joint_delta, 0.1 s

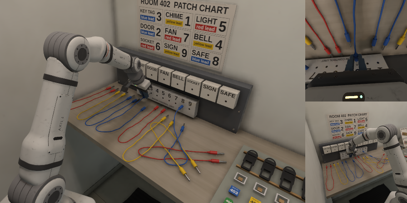R joints 8 26 95 -10 35 21, 689 -109 65, 40 -15 -90, 37 93 1, 12. Torso joints 361. Camera -184 -403 608, 81 23 -53, 29 -96 2

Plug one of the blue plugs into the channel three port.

R502507489503503496488
